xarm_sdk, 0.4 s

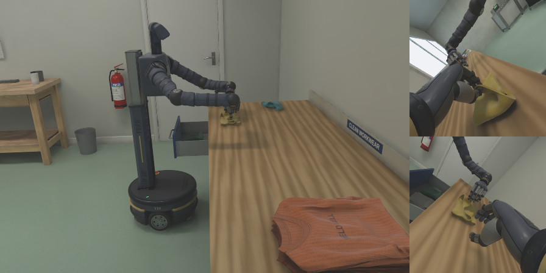R 536 -348 911, 2 42 -91, 4 91 42, 38, tips 15 20 124, 21 73 125, 4 74 125, -13 74 122, -28 76 109. L 516 -133 873, 3 -46 -89, 24 87 -44, 0, tips 16 -43 122, 20 -58 125, 4 -57 124, -12 -55 121, -27 -57 109. Base. Camera 479 -2319 1490, -5 94 -34, 100 4 -4
right.set_servo_cartesian([535.8, -348.1, 910.6, 155.2, 0.0, 177.7])
right.set_gripper_position(336)
right.move_thumb(14.6, 20.5, 124.1)
right.move_index(20.7, 73.3, 125.3)
right.move_middle(3.6, 73.5, 125.3)
right.move_ring(-12.7, 74.0, 121.6)
right.move_little(-27.8, 75.8, 109.4)
left.set_servo_cartesian([515.9, -133.2, 872.9, -153.8, 8.0, 168.3])
left.set_gripper_position(0)
left.move_thumb(15.6, -43.0, 122.1)
left.move_index(20.5, -58.4, 124.6)
left.move_middle(3.9, -57.5, 124.1)
left.move_ring(-12.2, -55.0, 121.4)
left.move_little(-27.2, -57.3, 109.3)
base.move(0.0, 0.0, 0.0)

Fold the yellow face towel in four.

right.set_servo_cartesian([535.0, -374.2, 916.4, 157.9, -0.5, 177.5])
right.set_gripper_position(335)
right.move_thumb(14.8, 21.1, 124.1)
right.move_middle(3.7, 73.6, 125.3)
right.move_ring(-12.7, 74.1, 121.6)
right.move_little(-27.8, 76.0, 109.4)
left.set_servo_cartesian([508.9, -154.8, 871.3, -164.8, 10.6, 164.9])
left.move_thumb(16.7, -50.6, 119.2)
left.move_index(20.2, -53.1, 123.0)
left.move_middle(3.9, -57.2, 124.0)
